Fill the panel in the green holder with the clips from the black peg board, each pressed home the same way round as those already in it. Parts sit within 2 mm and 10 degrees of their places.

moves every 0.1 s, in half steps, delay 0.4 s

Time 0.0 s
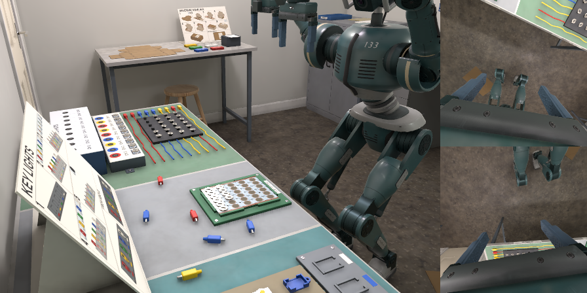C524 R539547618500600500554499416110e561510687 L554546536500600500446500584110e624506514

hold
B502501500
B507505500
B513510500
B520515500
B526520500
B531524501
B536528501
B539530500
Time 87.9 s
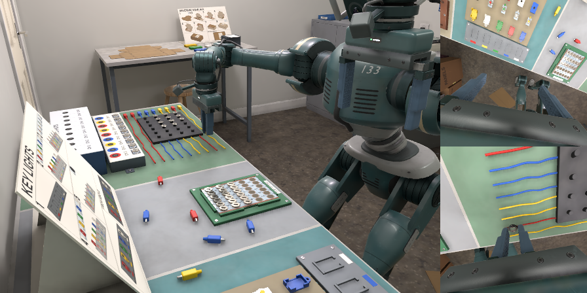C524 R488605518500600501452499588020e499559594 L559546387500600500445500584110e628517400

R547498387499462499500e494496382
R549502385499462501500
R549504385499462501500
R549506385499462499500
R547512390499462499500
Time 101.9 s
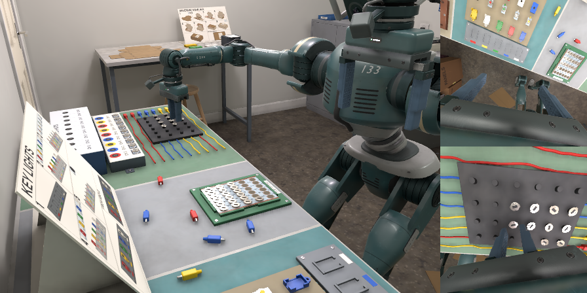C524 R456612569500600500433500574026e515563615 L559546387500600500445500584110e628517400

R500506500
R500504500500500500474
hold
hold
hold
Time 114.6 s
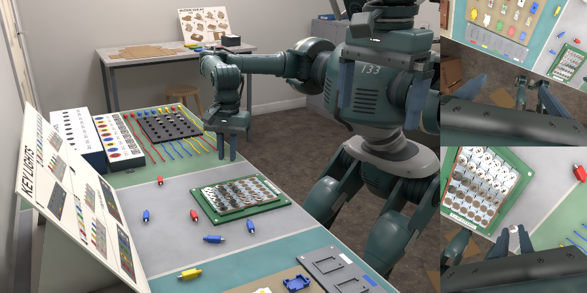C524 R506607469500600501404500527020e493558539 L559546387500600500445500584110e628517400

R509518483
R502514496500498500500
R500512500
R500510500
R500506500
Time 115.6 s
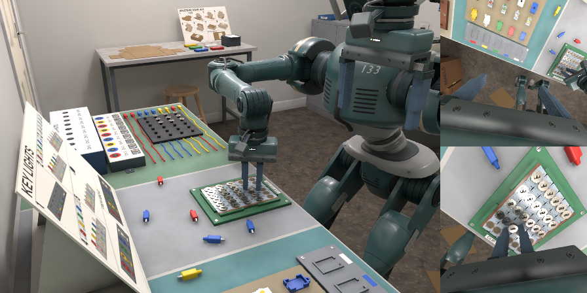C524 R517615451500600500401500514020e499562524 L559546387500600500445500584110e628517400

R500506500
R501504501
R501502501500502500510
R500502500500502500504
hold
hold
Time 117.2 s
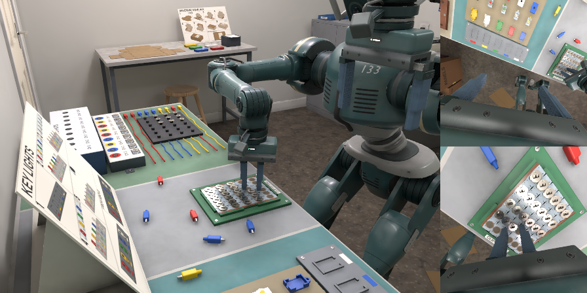C524 R516614451500600500401500515024e499561524 L559546387500600500445500584110e628517400

hold
R500502500
R500508500
R500514500
R500518500
R500526500
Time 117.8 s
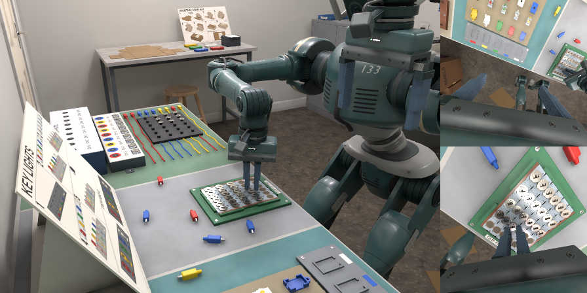C524 R517614451500600500401500515011e499561524 L559546387500600500445500584110e628517400

hold
hold
R501528501
hold
R500524500
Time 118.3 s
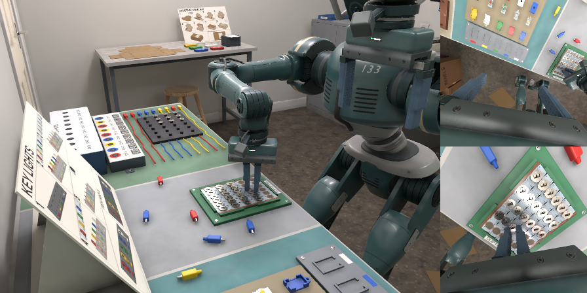C524 R517615451499600499401500515011e499562524 L560546387500600500445500584110e628517400

R500504503
R498484504501500499515
R494470517500502500500
R486464532500506500500e488472531
R474470560500510500500e477480560
R462474585500514500500e471490588
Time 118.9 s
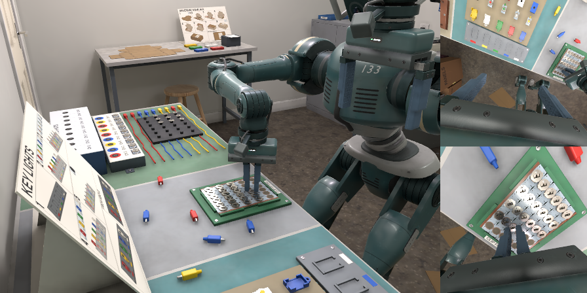C524 R516615451500600500401500515011e498562524 L559546387500600500445500583110e628517400

R456480605501516499500e473490605
R453486613501516499500
R451494615500516500500
R451498615500516500500
R450500616501516499500
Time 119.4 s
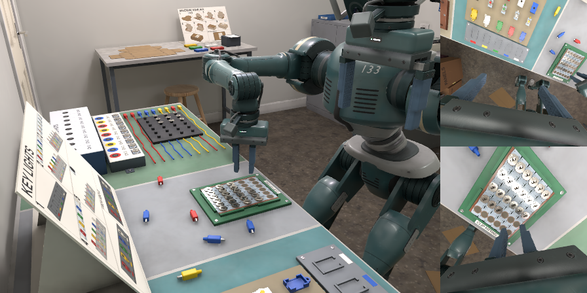C524 R511607464500600499402500522026e494557537 L559546387500600500445500584110e628517400

R451500617503518500500
R453500616503518500500
R451500615501516499500
R450500616500516500500
R451500615501516501500
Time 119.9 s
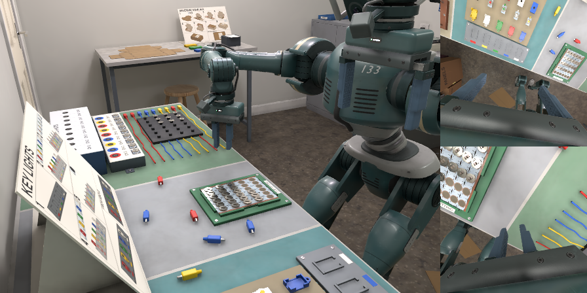C524 R497605496500600499407500537026e492558571 L559546387500600500445500584110e628517400

R451500615503516500500
R451502615501516499500
R451502615500518500500
R453502613501518501500
R453506613503516500500
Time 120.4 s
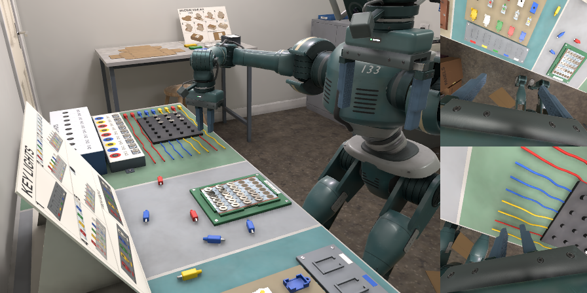C524 R483605531500600500415500553026e506561604 L559546387500600500445500584110e628517400

R451510615501516499500
R456512608500516500500
R463516592501516501500
R473516561501512501500
R483516538500508500500
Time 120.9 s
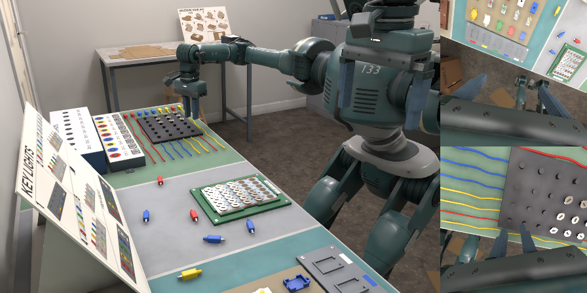C524 R470606560500600500424500565026e517562617 L559546387500600500445500584110e628517400

R494514517500504500500
R497512503
hold
hold
R501500499
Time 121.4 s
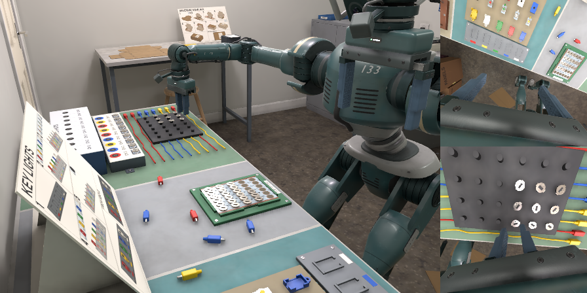C524 R461611582501600500433501574026e524563622 L559546387500600500445500584110e628517400

hold
R500502500
R500512500
R500520500
R500518500
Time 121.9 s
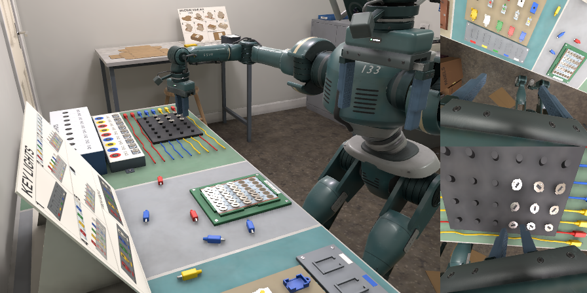C524 R461612582500600500433500574026e524563622 L559546387500600500445500584110e628517400

R500512500
R500506500
R500502500500500500474
hold
hold
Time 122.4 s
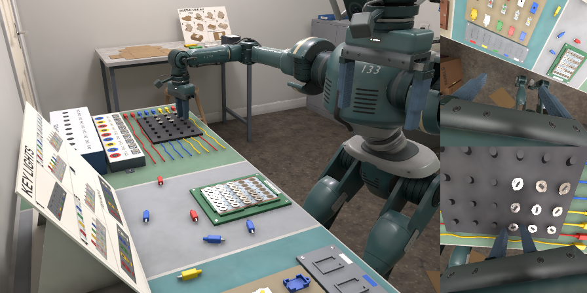C524 R461615582500600500433500574026e524563622 L559546387500600500445500584110e628517400

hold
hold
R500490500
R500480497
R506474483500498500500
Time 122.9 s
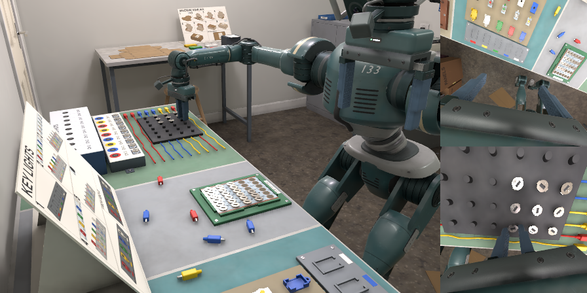C524 R461616582500600500433500574021e524563622 L559546387500600500445500584110e628517400

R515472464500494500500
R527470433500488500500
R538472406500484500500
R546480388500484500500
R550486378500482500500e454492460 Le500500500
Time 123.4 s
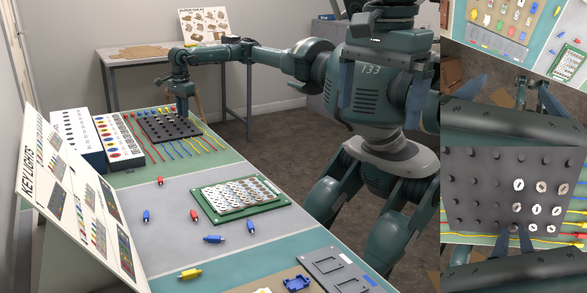C524 R462612580500600500433500574021e524563622 L559546387500600500445500584110e628517400

R552492377500482500500e449484449
R550496378499482499500e445488442
R552502377499482499500
R552502374499482499500
R552500377500480500500
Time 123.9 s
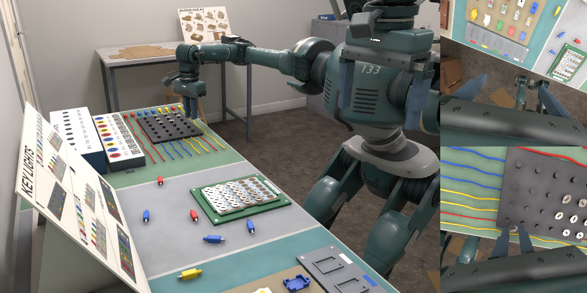C524 R474605551499600500421499562020e512561612 L559546387500600500445500584110e628517400

R552500377499480501500
R552500377497482500500e459486393
R552500377499482499500e467488383
R552500377500482500500e477492376
R553504376499482501500
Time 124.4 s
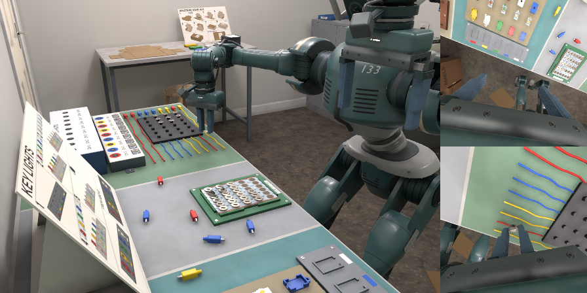C524 R487605520500600501412500548020e499560593 L559546387500600500445500584110e628517400

R552508377497482500500
R550512378497480500500
R547518387500480500500
R540520402500484500500
R528520430497486500500
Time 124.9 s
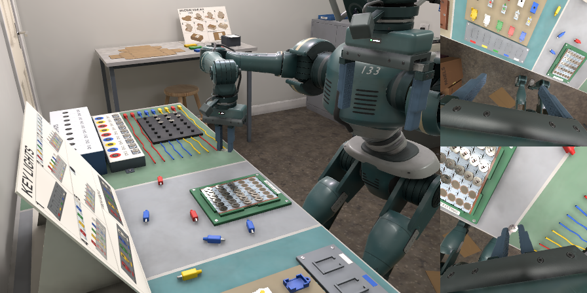C524 R502606486500600501405499532020e491557559 L559546387500600500445500583110e628518400

R517522459497490500500
R506520483
R499516496
R497512500
R499510501
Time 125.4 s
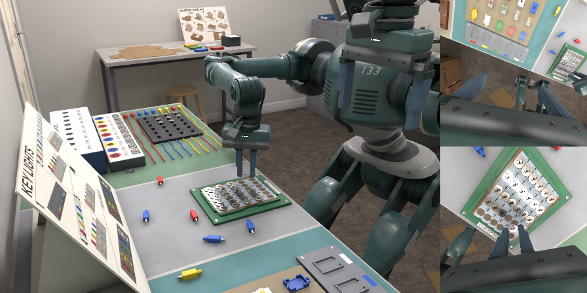C524 R514610458500600501401500516020e496559530 L559546387500600500445500584110e628517400

hold
hold
R500500500
hold
hold
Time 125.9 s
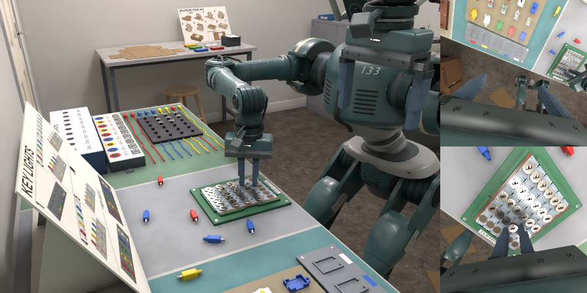C524 R515614455500600500401500515020e497561528 L559546387500600500445500584110e628517400

R500502500500498500500
R500506500
R500508500
R500506500
hold
R500502500500498500510
R500502500500498500504
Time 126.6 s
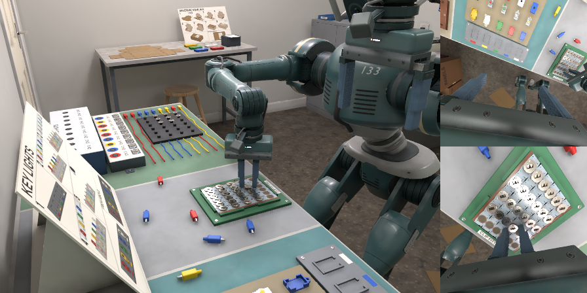C524 R515615456500600500401500514020e497562528 L559546387500600500445500584110e628517400

R500500500
hold
hold
R500492500
R500488500
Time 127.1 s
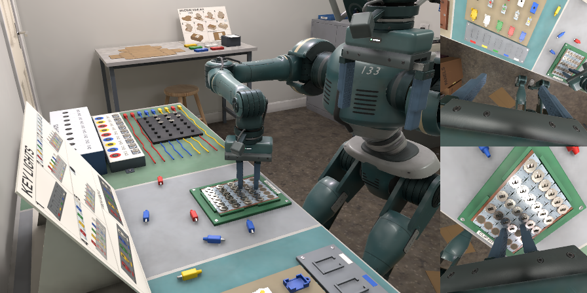C524 R515616456500600500401500513024e497562528 L559546387500600500445500584110e628517400

R500490500
hold
hold
R500500500500502500487
hold
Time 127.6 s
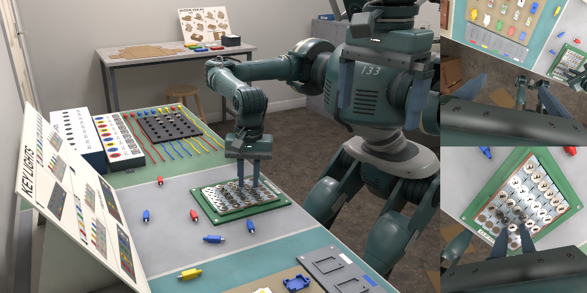C524 R515614456500600500401500513024e497561528 L559546387500600500445500584110e628517400

hold
hold
R500502500
R500508500
R500514500
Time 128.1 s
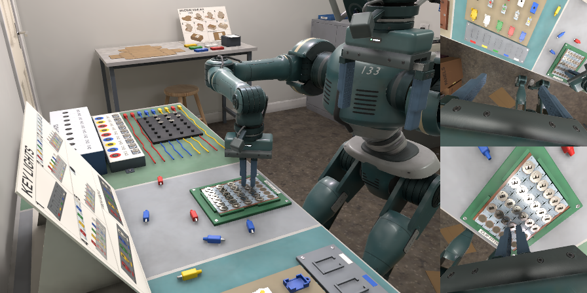C524 R515614455500600500401500514011e497561528 L559546387500600500445500584110e628517400

R500520500
R500526500
R500526500
hold
hold
hold
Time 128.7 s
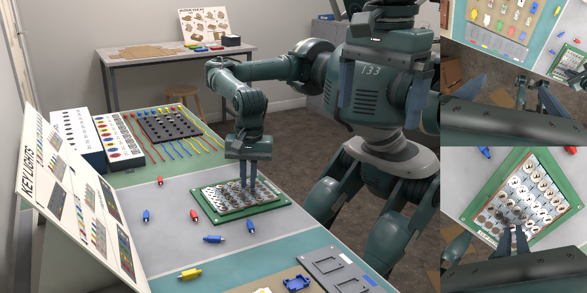C524 R515615456500600499401500514011e497562529 L559546387500600500445500584110e628517400

R500504500
R499484501503498500515
R493470513
R485464531
R470470559500502500500
R457474582
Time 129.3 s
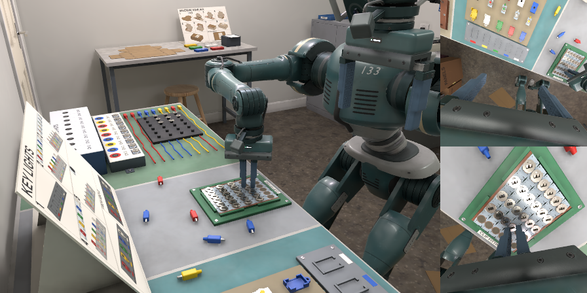C524 R515615456500600500401500514011e497562529 L559546387500600500445500583110e628518400

R448478599
R446486606
R445494607e494496613
R444498610
R445500607
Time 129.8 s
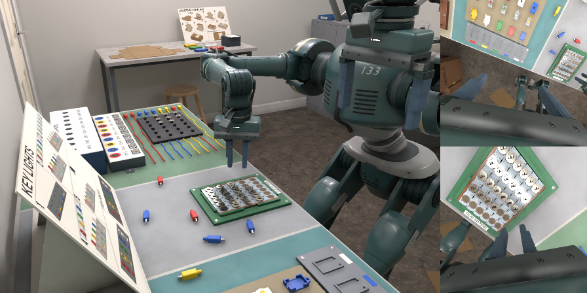C524 R505606473500600499401500514026e492558547 L559546387500600500445500584110e628517400

R443502609
R445500607
R446500609
R444500610
R445500607
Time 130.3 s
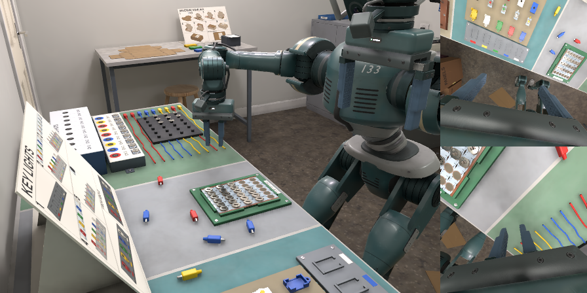C524 R490605503500600499401500514026e493559578 L559546387500600500445500584110e628517400

R445500607501502499500
R445500607
R443502609
R444502610503500500500
R446506609
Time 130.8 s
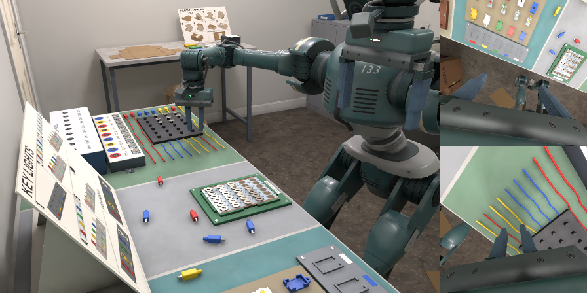C524 R476605531500600499401500514026e502561598 L559546387500600500445500584110e628517400

R446510606
R449514598
R456516585
R469516560
R482516536
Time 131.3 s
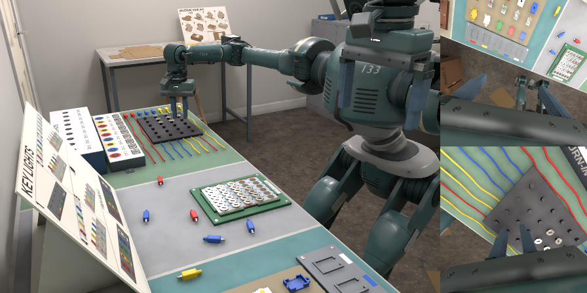C524 R460606561500600500401500515026e512562612 L559546387500600500445500584110e628517400

R492516515
R497512503
hold
hold
hold
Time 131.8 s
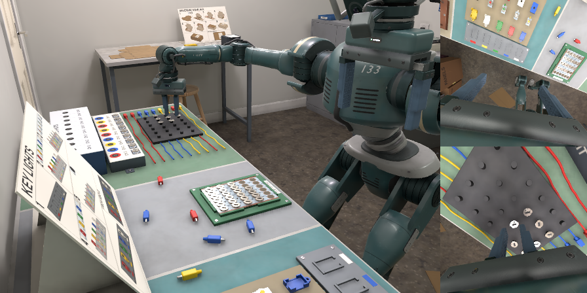C524 R451611578500600500401500515026e516563615 L559546387500600500445500584110e628517400

R500510500
R500520500
R500520500
R500512500
R500506500
R500504500500500500474
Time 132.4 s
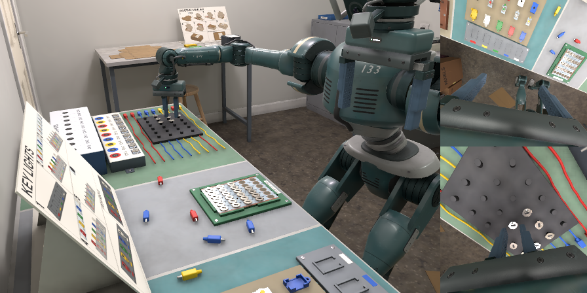C524 R451613578500600500401500515026e516563616 L559546387500600500445500584110e628517400

hold
hold
hold
R500498500
R500490500
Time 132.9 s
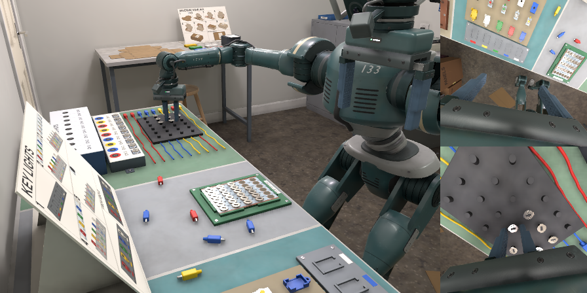C524 R451616578500600500401500515025e516564616 L559546387500600500445500584110e628517400

R502480496
R509474483
R517470465
R530470439
R544474412e486490485 Le501500501
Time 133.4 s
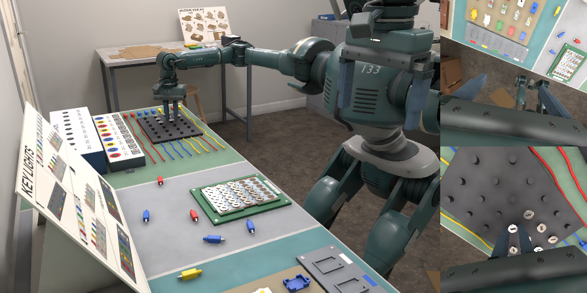C524 R451615578500600500401500515020e516563616 L559546387500600500445500584110e628517400

R553478395
R558484387
R560494386
R559500384
R559500384497500500500
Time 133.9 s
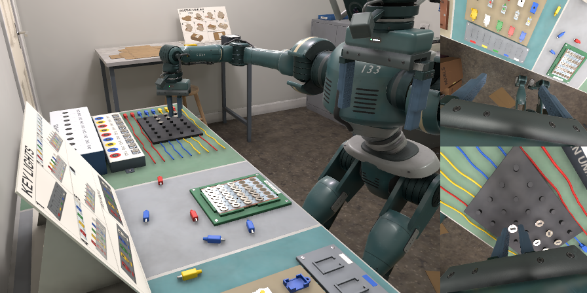C524 R459607562500600500401499514020e512562612 L559546387500600500445500584110e628517400

R560500383e458492435
R560500383e457484422
R560500383e457490408
R560500386e463494406
R560502386
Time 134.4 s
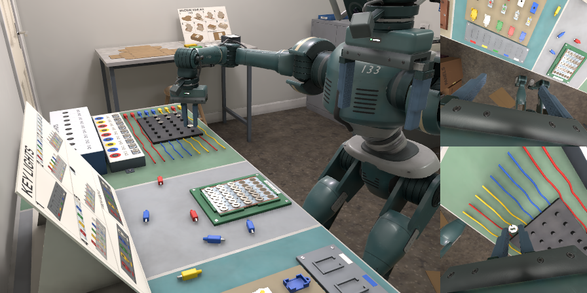C524 R476605530500600500401500514020e501560597 L559546387500600500445500584110e628517400

R559502384
R559502384
R559506384
R558512387
R554518394
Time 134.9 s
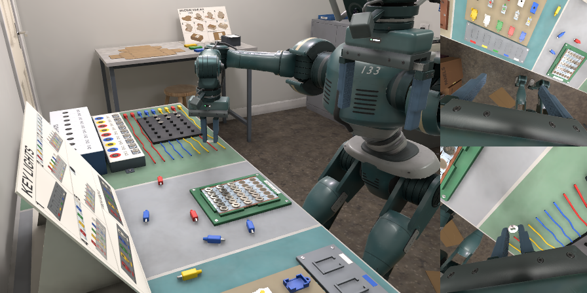C524 R493605498500600501401500514020e492558569 L559546387500600500445500584110e628517400

R547520409
R534520435
R519520462
R506518483
R502516496
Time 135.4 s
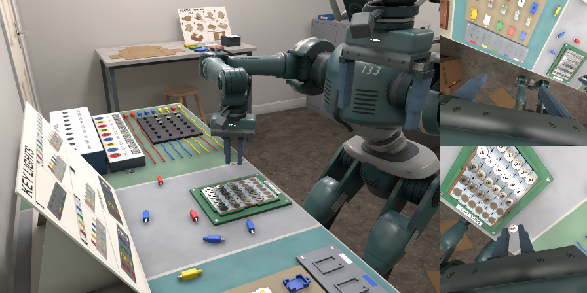C524 R509609467500600501401500515020e494559538 L559546387500600500445500584110e628517400

R500512500
R499510501
R499506501
hold
hold
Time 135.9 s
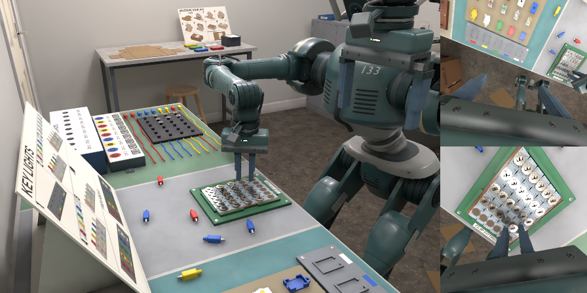C524 R513613460500600500401500515020e495561532 L559546387500600500445500584110e628517400

R501502499500498500500
R503504500
R503506500
R500506500
R500504500
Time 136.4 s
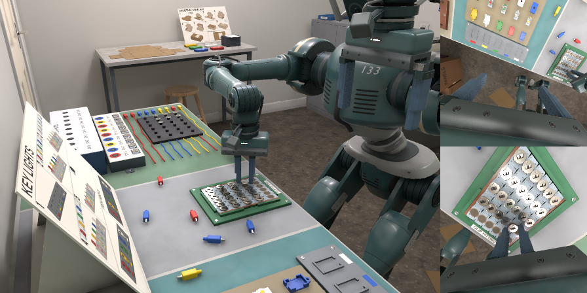C524 R513615460500600500401500514020e495562533 L559546387500600500445500584110e628517400

R500502500500500500510
R500502500500500500504
hold
hold
R500498500
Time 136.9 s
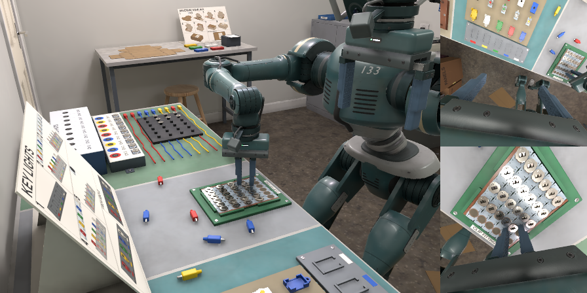C524 R513616460500600500401500514020e495562532 L559546387500600500445500584110e628517400

R500492500
R500488500
R500490500
hold
hold
R499500499500500500487
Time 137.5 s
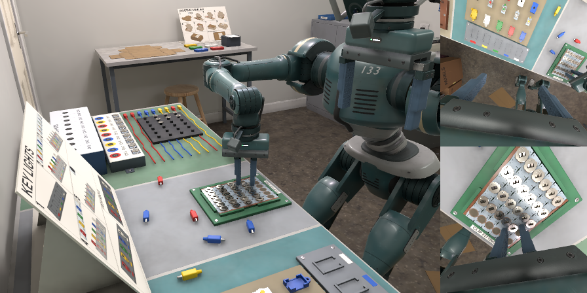C524 R513615460500600500401500514024e495562532 L559546387500600500445500584110e628517400

hold
hold
hold
R501502501
R501508501
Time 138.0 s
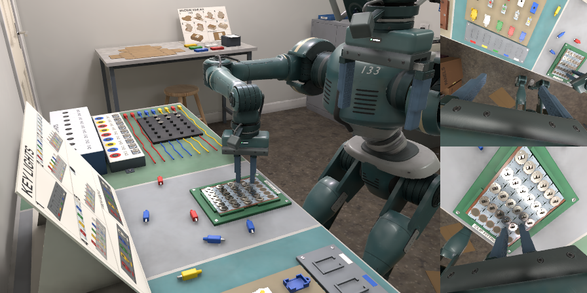C524 R513614459500600500401500514016e495562532 L559546387500600500445500584110e628517400

R500514500
R500520500
R500526500
R500526500
hold
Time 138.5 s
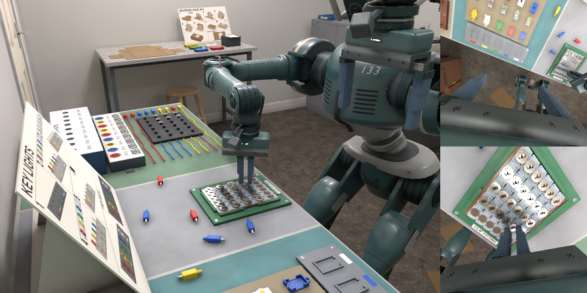C524 R513615460500600500401500514011e495562532 L559546387500600500445500584110e628517400

R500526500
hold
R500522500
R500504500
R497484503503500500515
R490468515
R481464532e491472534
